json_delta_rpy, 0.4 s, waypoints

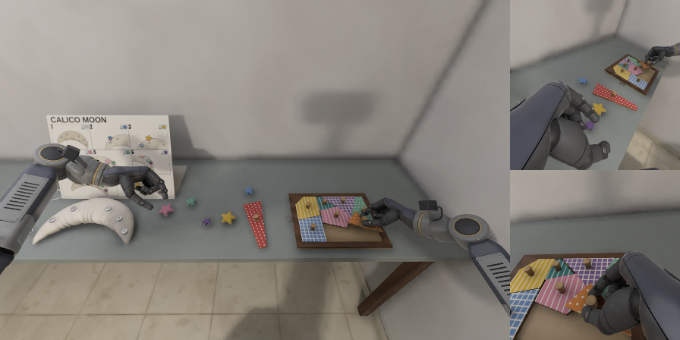R 507 -344 812, 12 69 -72, 98 -17 0, 4, tips 15 32 124, 16 58 126, 6 44 72, -10 40 64, -22 39 58. L 481 262 931, -47 -62 -63, -80 60 0, 17, tips 15 -24 124, 15 -69 125, 6 -44 74, -10 -40 66, -22 -39 59. Base. Head 0 41. Camera 117 0 1359, 75 0 -66, 0 -100 0

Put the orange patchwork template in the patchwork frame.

{"right": {"position": {"x": -2.6, "y": 1.7, "z": -1.5}, "rotation": {"roll": 0.0, "pitch": 1.1, "yaw": 0.5}, "grip": 0.00, "thumb": {"thumb_x": 0.1, "thumb_y": 2.0, "thumb_z": -0.7}, "index": {"index_x": 0.0, "index_y": -2.0, "index_z": -0.6}, "middle": {"middle_x": -0.1, "middle_y": -0.1, "middle_z": -0.2}, "ring": {"ring_x": 0.0, "ring_y": 0.1, "ring_z": -0.1}, "little": {"little_x": 0.2, "little_y": 0.0, "little_z": -0.1}}, "left": {"position": {"x": -0.4, "y": 0.3, "z": -0.1}, "grip": 0.17, "thumb": {"thumb_x": 0.1, "thumb_y": 0.2, "thumb_z": 0.0}, "index": {"index_x": -0.1, "index_y": -0.2, "index_z": 0.0}, "middle": {"middle_x": -0.2, "middle_y": 0.3, "middle_z": -1.1}, "ring": {"ring_x": 0.0, "ring_y": 0.0, "ring_z": 0.1}, "little": {"little_x": 0.2, "little_y": 0.0, "little_z": 0.0}}, "base": {"forward": -0.2, "left": 0.2, "turn_left": 0.0}, "head": {"pan": -0.1, "tilt": -0.1}}
